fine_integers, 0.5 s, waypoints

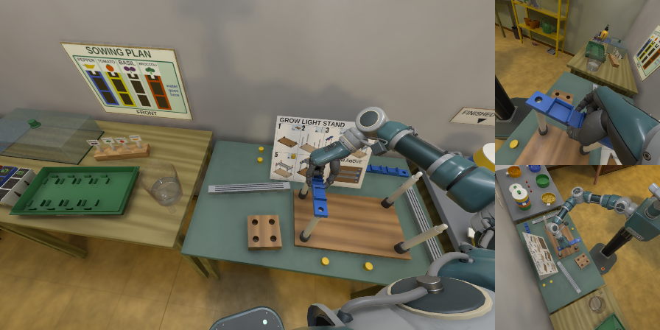R 409 -325 250, -34 14 -93, 36 93 1, 18, tips 16 24 124, 15 70 125, 6 45 64, -10 43 56, -22 41 51. Base. Head -15 52. Camera 126 -26 797, 59 -16 -79, -26 -97 0
40868,-32454,25041,-5058,-27244,-1062,1833,1627,2417,12439,1474,7024,12540,630,4475,6357,-1012,4280,5619,-2175,4144,5112,0,0,0,-2608,9080

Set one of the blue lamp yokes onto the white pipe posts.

40788,-32416,24165,-5063,-27248,-1062,326,1527,3113,12240,1567,6281,12412,632,4474,6367,-1032,4261,5584,-2136,4144,5115,-16,10,0,-2607,9077
